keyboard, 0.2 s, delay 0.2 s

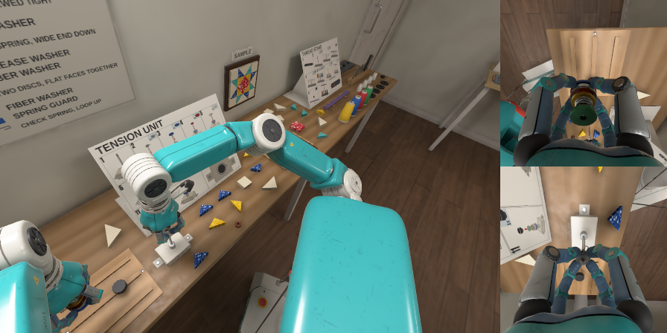R -157 551 271, 0 100 0, 10 0 -100, 15, tips 0 -15 122, 14 0 122, 0 14 122, -14 0 123. L -280 528 107, 0 100 -2, -100 0 -5, 32, tips 0 22 123, 23 0 122, 0 -23 122, -23 0 123. Camera 676, 8 73 68, 99 -10 0

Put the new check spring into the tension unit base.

R> f4 x15 L> x15 thumb 0 -1 -1 index -1 0 0 middle 0 1 0 ring 1 -1 0
